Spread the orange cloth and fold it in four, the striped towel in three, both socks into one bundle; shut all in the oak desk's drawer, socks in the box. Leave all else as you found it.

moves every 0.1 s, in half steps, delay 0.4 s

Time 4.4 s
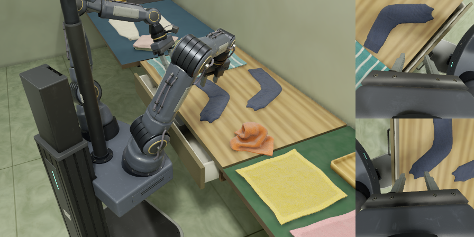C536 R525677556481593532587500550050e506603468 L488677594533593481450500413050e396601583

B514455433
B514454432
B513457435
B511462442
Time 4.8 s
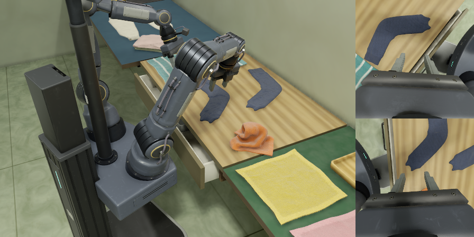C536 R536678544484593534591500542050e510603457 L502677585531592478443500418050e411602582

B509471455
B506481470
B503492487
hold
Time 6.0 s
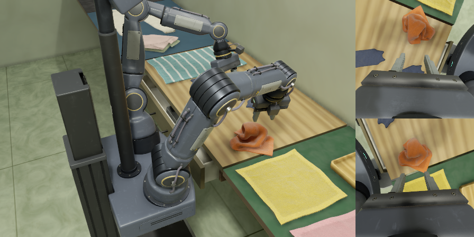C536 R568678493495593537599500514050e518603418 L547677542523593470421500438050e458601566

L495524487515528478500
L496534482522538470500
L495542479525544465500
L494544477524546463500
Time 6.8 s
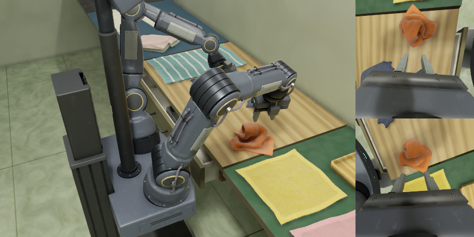C536 R568677493495593537599500514050e518603418 L547686538537590476410529468034e455601566

L498546482521540468500
L498552484516532474500
L503554487510520483500
L506552490504510493500
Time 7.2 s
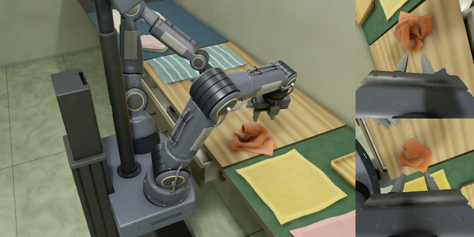C536 R568677493495593537599500514050e518603418 L546696533552582477417555508034e455601566

L505542495
L502528500
L500512500
hold
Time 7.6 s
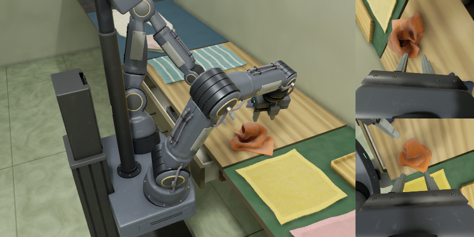C536 R568677493495593537599500514050e518603418 L546707530560576473431565530034e464602566

L498500500
hold
hold
L501502498
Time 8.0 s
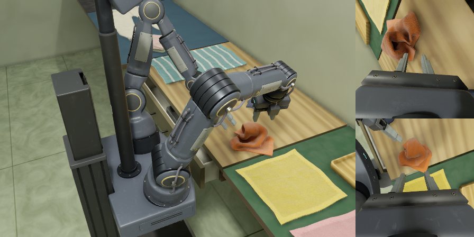C536 R568677493495593537599500514050e518603418 L547713530560575473431566531034e472604564

L507508494
L514514490
L520516489
L524514488
L524510488
L524504488
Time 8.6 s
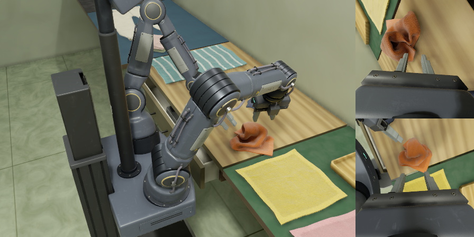C536 R568677493495593537599500514050e518603418 L548714529560576473431565531034e474604563

L522502489
L518502490
L513504493
L509502496
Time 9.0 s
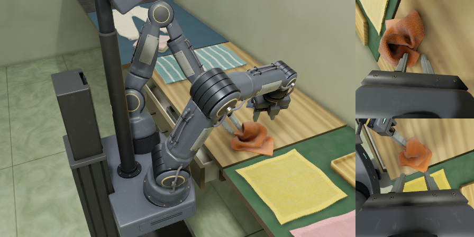C536 R568678493495593537599500514050e518603418 L553717527560576473431565531034e481606560

L507502496500500498490
L501502498500500498490
L501502498500500498490
hold
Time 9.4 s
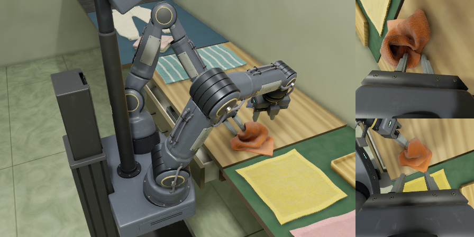C536 R568677493495593537599500514050e518603418 L556717525559576473430565531034e484606559

L500502498500500498490
L498498500500500498490
L496498501500500500490
L498498500500500500491
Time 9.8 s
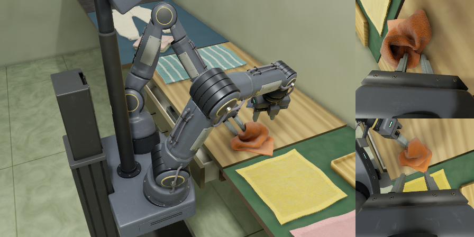C536 R568678493495593537599500514050e518603418 L557717525559576473431565531025e484606558

L498498500500500500493
hold
L498498500500500500495
hold
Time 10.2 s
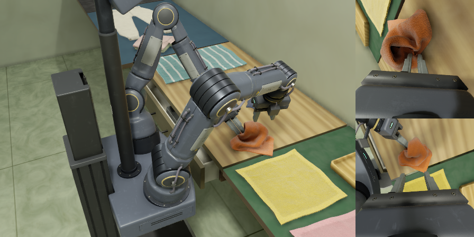C536 R568677493495593537599500514050e518603418 L557718525560576473431566531014e485606558

hold
hold
L496488501
L493476504
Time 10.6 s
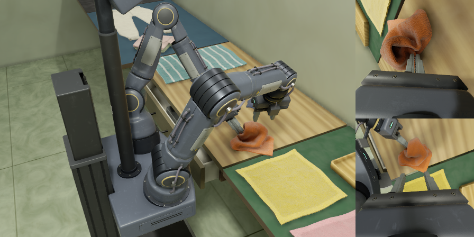C536 R568677493495593537599500514050e518603418 L557717525560576473431565531002e485606558

L490460509498498500500
L489446513495496503500
L492436520488490511500
L498432527480482519500
L506432534472474527500e452512550
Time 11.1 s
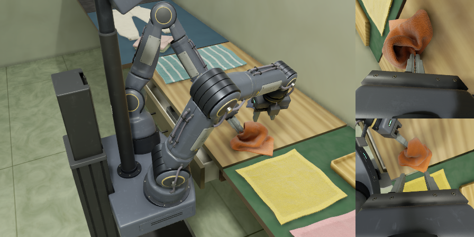C536 R568678493495593537599500514050e518603418 L556715525560576473431565531002e482605559

L511432537465470533500
L513432536461468536500
L514434540463466535500
L517440545467470533500
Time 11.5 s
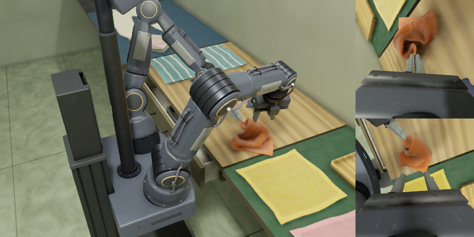C536 R568677493495593537599500514050e518603418 L555703530556578472424562520002e469605570

L521446553472474527500
L526454558476476522500
L528462557483480516500
L523474544488486511500
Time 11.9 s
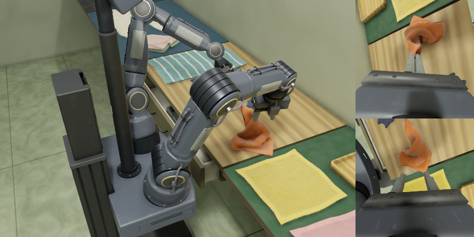C536 R568677493495593537599500514050e518603418 L558688538544582462410542486002e463607575

L515482529492490508500
L505490513
hold
hold
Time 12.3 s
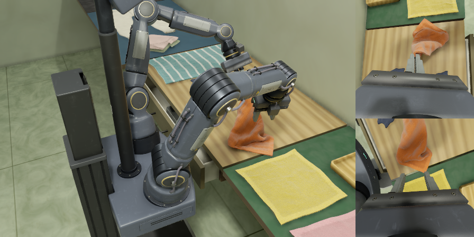C536 R568677493495593537599500514050e518603418 L564678550537581455409522465002e466609578

hold
hold
hold
hold
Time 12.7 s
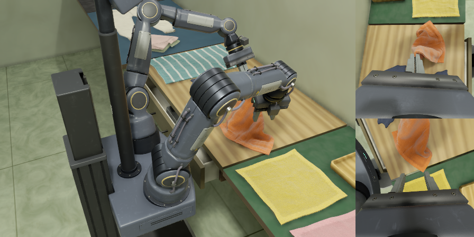C536 R568677493495593537599500514050e517603418 L566676554536581453410517461002e468610579

hold
R489504505500508500491
R477510514500520500500
R457520527498534500500 L498498500
R443528536498546500500
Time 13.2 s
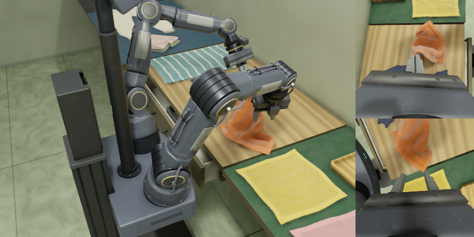C536 R568677493495593537599500514050e517603418 L566676554536581453410518461002e468610579

R432532543498556500500
R431534545498560500500
R431536549498560500500
R438536550498558500500
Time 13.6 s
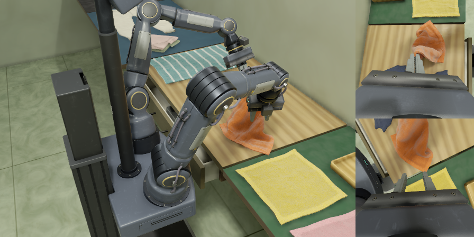C536 R564680496499593537600500500041e515602418 L566676554536581453410518461002e468610579

R448542560498556500500e530496573
R461546569498554500500
R472550581498552499500
R479554585497550497500
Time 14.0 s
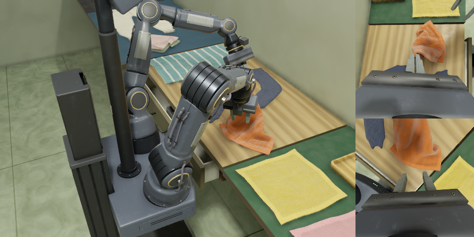C536 R550688506514594532591500460041e513600422 L566676554536581453410518461002e468610579

R485552584497546497500
R487548575497542497500
R491534556500530498500
R492522537500520498500
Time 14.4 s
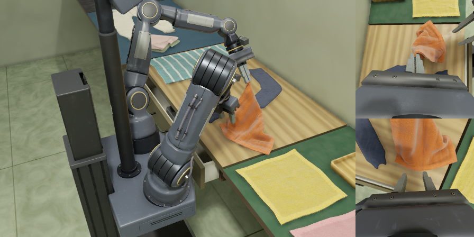C536 R541697521526594522569498428041e520601442 L566676554536581453410518461002e468610579

R496510517502510500500
R497502505502504500500
R500498498
hold
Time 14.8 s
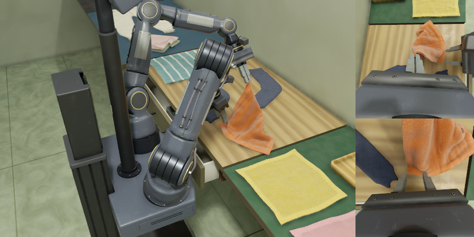C536 R538708537533594511545494411041e521606468 L566676554536581453410518461002e468610579

hold
hold
hold
hold
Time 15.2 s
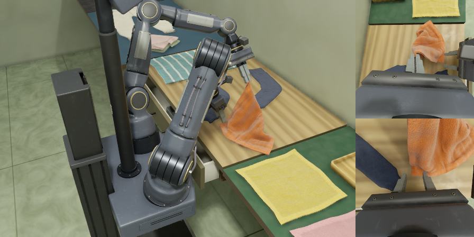C536 R538709539534594509541494409041e520607471 L566676554536581453410518461002e468610579

hold
R501510498
R501522498500502500500
R504536499500504500500
R506542501500504500500
R508542500
R506532501
R506520499
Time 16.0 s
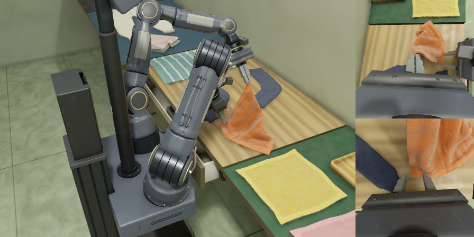C536 R538712539534594509540494409041e521608473 L566676554536581453410518461002e468610579

R503510497
R503510497
hold
hold
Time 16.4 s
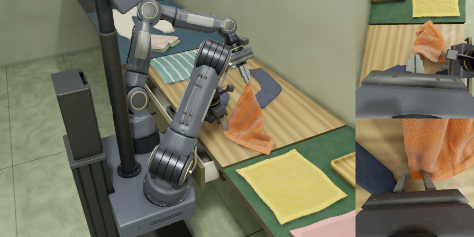C536 R540720540534594508538494408041e522611478 L566676554536581453410518461002e468610579

R501506498
R501504498500500500460
hold
hold
hold
